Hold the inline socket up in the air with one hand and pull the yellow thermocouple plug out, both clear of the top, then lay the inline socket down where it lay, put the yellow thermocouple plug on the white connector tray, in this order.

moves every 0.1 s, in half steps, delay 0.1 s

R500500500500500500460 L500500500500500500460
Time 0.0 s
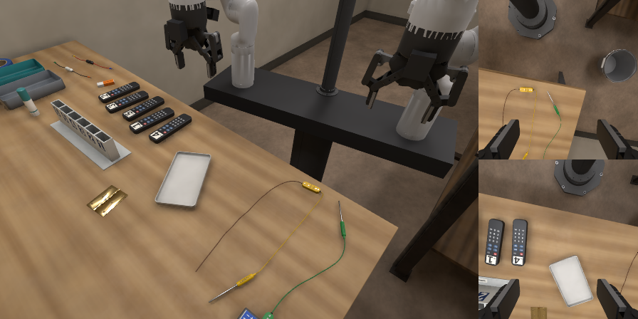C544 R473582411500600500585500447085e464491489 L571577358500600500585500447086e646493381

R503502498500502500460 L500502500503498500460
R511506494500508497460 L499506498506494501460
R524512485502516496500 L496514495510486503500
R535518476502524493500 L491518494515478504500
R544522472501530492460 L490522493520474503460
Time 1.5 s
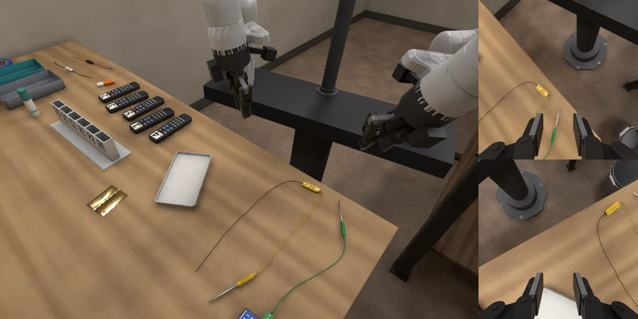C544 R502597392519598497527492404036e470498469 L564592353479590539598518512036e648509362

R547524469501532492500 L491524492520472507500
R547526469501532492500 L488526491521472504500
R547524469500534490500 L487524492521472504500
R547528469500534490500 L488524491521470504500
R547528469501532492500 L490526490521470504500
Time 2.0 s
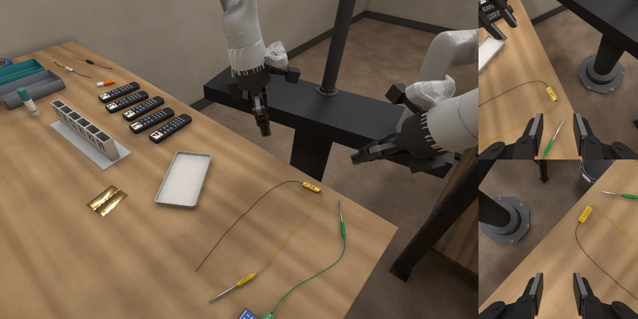C544 R515604383525596492495493400036e475502462 L560599351463580548589517541036e654517355

R544530469501532492500 L488524491520472507500
R546528468500534490500 L488524491520472507500
R547534469500534490500 L490528490521470504500
R547538469501534492500 L488530491521470504500
R544540469500532493500 L490530490519472505500
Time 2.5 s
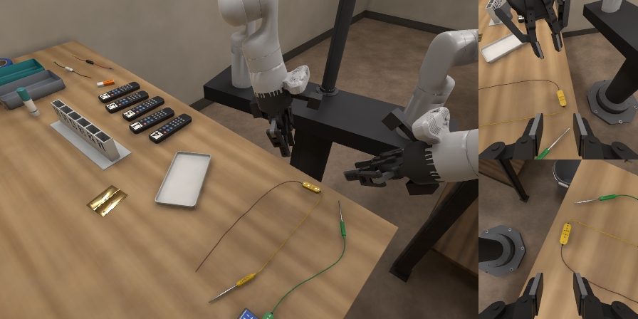C544 R528613375530594485463497407036e481505456 L557606349446568550574509567036e661525351

R543544470500530493500 L490530490519472505500
R536538478500526493500 L491526492515476504500
R524526485499518496500 L496518495511484502500
R511512492499510498500 L499508498506492501500
hold
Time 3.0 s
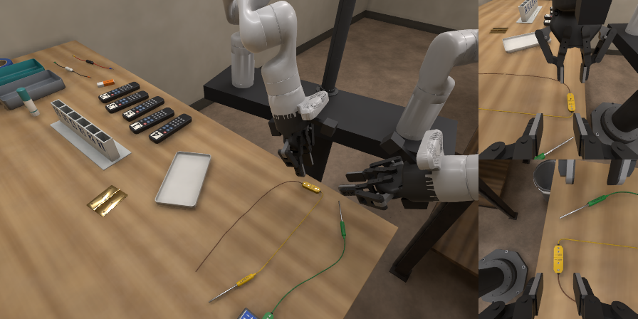C544 R537623368531593478443500418036e488509449 L555613347435559547558500581036e668533348

hold
hold
hold
R500502500
R503512498
R506526495499498498500
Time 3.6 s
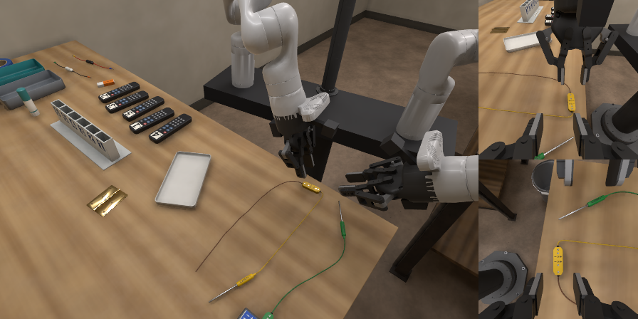C544 R538623368531593478442500419036e488509449 L555613347434559547558500582036e668533348

R508540494
R508544494
R508536494
R505522496
R500508497
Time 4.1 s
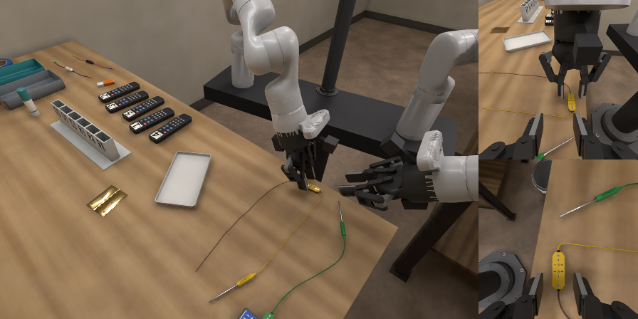C544 R540633367532592478443500418036e489515444 L555613347434559547558500582036e668533348

R501504502
hold
R500500500500500500464
hold
hold
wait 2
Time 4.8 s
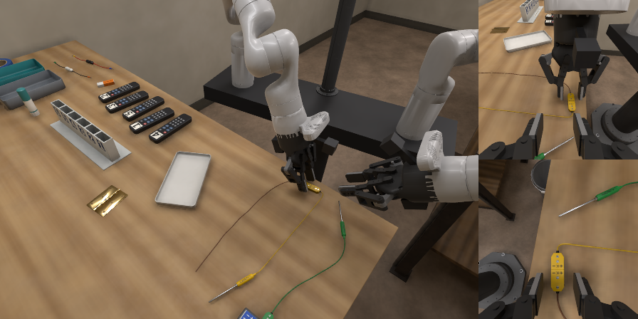C544 R540634366532592478443500418036e489515444 L555613347434559547558500582036e668533348

hold
hold
hold
R500498500
R500484500 L494502505
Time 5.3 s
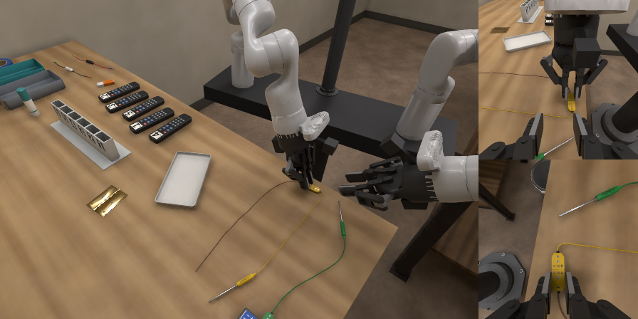C544 R540634366532592478443500418015e489515444 L555613347434559547558500582036e668533348

R498466497 L486502508
R487442482 L476504518501498502500
R478432471 L471506522
R478442471 L475504519
R485464481 L483502511
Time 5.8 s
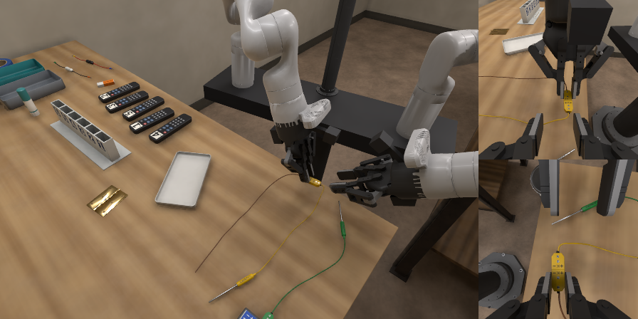C544 R537622363532592477443499418015e488512447 L550614350434558547557500582036e666533347

R493484490 L494502505
R496494495
hold
hold
L492504506
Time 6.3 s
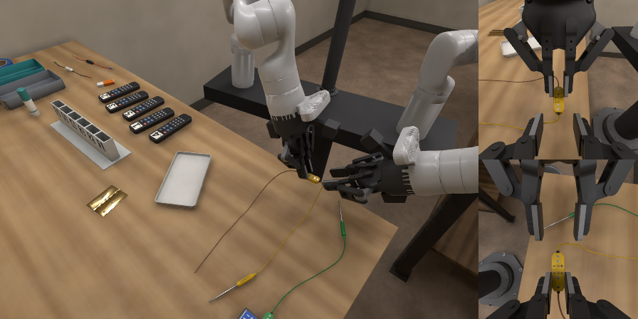C544 R535617360532592478443500418015e487512447 L548614352433558546557500582036e664533347

L484508512497498500500
L478514517
L478514514499498498500
L482514513
L487508510
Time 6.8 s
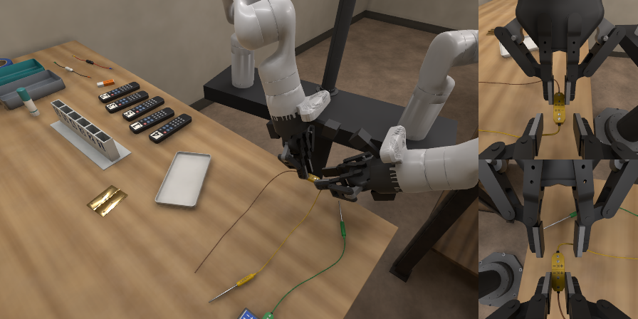C544 R535617360532592478443500418015e487512447 L544617355433559545556500583036e661533346

hold
R500500500
L500500500500500500464
hold
hold
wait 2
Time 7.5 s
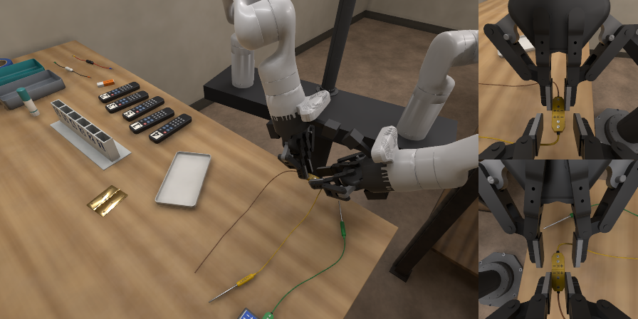C544 R535617360532592478443500418015e487512447 L542618356433559545556500583036e660534346

hold
hold
hold
hold
L506500495
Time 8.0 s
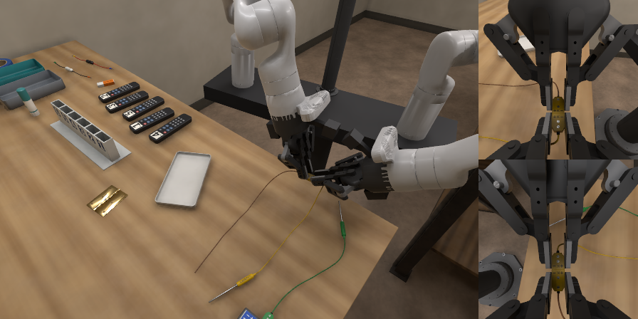C544 R535617360532592478443500418015e487512447 L542618356433559545556500583015e660534346

L513500490
L519500485
L525502481
L532502476
L532502473
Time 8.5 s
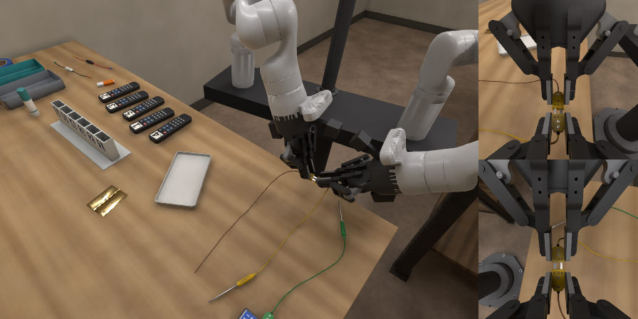C544 R536617360532592478443500418015e488512447 L546618353433560545556500583015e662534346

L517500489500500500500
hold
hold
hold
R505512506 L492500489
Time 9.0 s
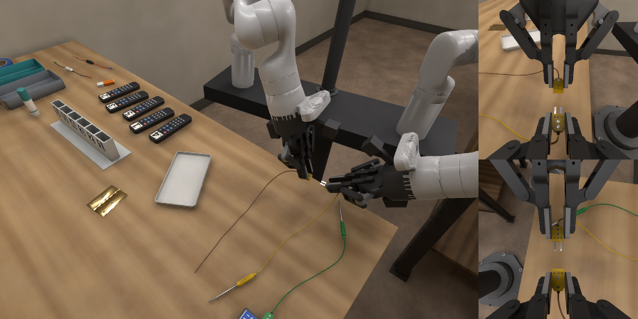C544 R535617360532592478443500418015e487512447 L550618351433560545556500583015e666534347

R511526514 L481500472
R517544522 L465502451
R518552527499502498500 L451504439500502500500
R514550522 L428506452
R508540514 L411508475
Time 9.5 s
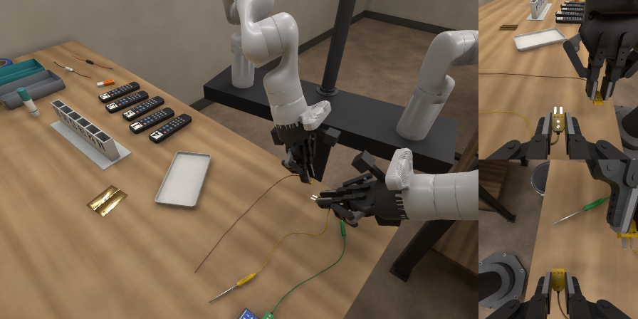C544 R539627366532592478442500418015e488513446 L541619340433559545556500583015e657539343

R505530506 L400508501499500498500
R502524503500500500517 L401508515
L401508528
R500502500 L404508533
L407506536
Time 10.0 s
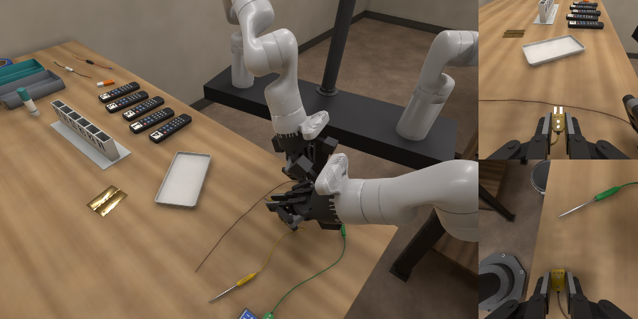C544 R540633367532592477442500418023e488515444 L514621342434560546557500582015e634545340

L405506537
L405508537
L406508539500500500500
L408508537
L407506536
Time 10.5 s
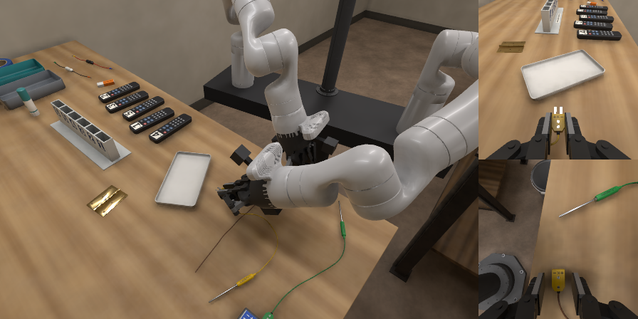C544 R540633367532592477442500418032e488515444 L488623352435560546557500582015e612549343

L409508536
L415506534
L438504524
L464502515
L484500505
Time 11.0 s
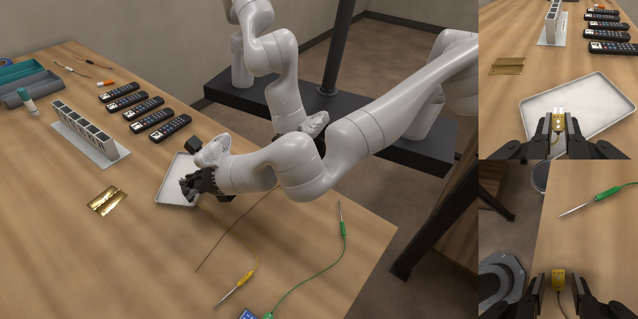C544 R540633367532592477442500418032e488515444 L467624361435560546557500582015e591555350

L494500502
hold
hold
R497488502 L502510499
R494472505 L500520500
